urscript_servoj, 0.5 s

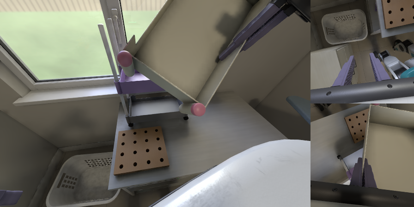R joints 116 81 -57 114 -59 112 95, 325 -332 1271, 37 29 -88, 64 62 46, 3. L joints 123 76 -105 137 105 -92 41, 312 279 1052, 8 -3 -100, -34 -94 0, 44. Torso joints 401. Base. Head -25 44. Camera 144 -35 1374, 65 -31 -69, -42 -91 0
servoj([2.0314, 1.4058, -0.9894, 1.9824, -1.0228, 1.9567, 1.6586]) # right
rq_move(250) # right
servoj([2.1518, 1.3323, -1.8296, 2.3996, 1.8282, -1.6137, 0.7133]) # left
rq_move(167) # left
set_torso([0.401])
set_base([0.000, 0.000, 0.0000])
set_head([-0.4383, 0.7669])

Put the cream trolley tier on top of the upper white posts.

servoj([2.1921, 1.0706, -1.1450, 1.5912, -1.0496, 1.9634, 1.9958]) # right
rq_move(254) # right
servoj([2.1546, 1.3339, -1.8276, 2.3994, 1.8321, -1.6162, 0.7122]) # left
set_torso([0.400])
